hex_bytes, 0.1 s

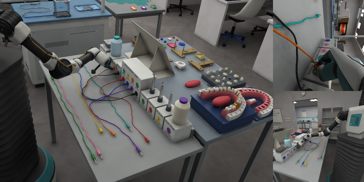R -91 970 1668, 58 72 39, -55 0 83, 0, tips 19 37 124, 16 59 126, 7 45 63, -10 43 56, -22 42 51. Base. Camera 1022, 5 57 82, 100 -9 0

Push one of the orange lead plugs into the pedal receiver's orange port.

8258097F383D800838FFF7FD7E480E80181981A800800800800800800800800800800800800
